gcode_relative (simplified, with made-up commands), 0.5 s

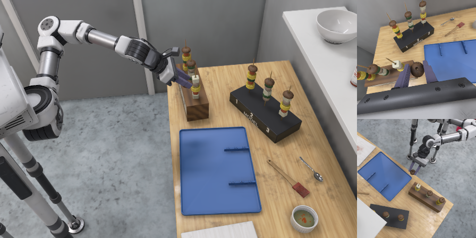R 748 -80 259, 65 -29 -70, -40 -92 0, 33. Base. Camera 277 -837 1044, 33 58 -74, 84 -54 -5

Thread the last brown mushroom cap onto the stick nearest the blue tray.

G91 G1 X12.4 Y34.3 Z29.8 A-0.1 B0.1 C0.3 S29.5
